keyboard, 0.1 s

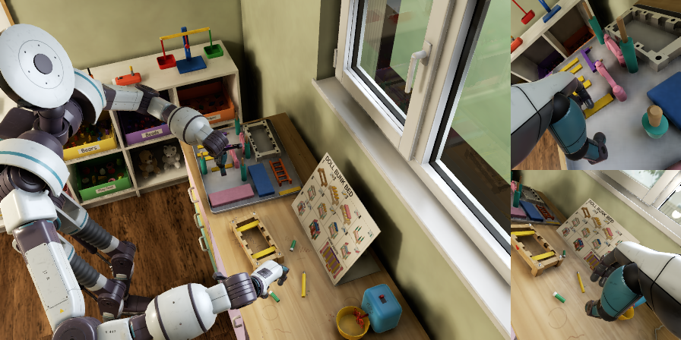R -12 1356 807, 12 98 13, 66 -18 73, 40, tips 22 27 153, 34 88 154, 9 88 154. L -221 1528 1518, 3 99 -16, 22 -16 -96, 35, tips 23 -20 140, 23 -97 142, 9 -54 93. Base. Camera 1564, -3 71 70, 100 5 0

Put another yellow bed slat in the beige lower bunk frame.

R> x1 L> a1 w4 i2
